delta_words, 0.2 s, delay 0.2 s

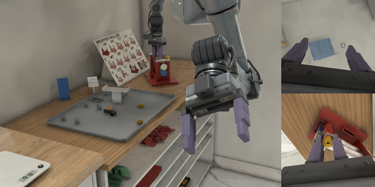R 78 487 1872, 0 100 0, -79 0 62, 25. L 120 291 524, -11 54 -84, 81 -44 -39, 94. Base. Camera 1499, -1 35 94, 100 4 0

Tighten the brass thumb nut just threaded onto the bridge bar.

R up 1 cw 7 close 25 L right 0 B500500500
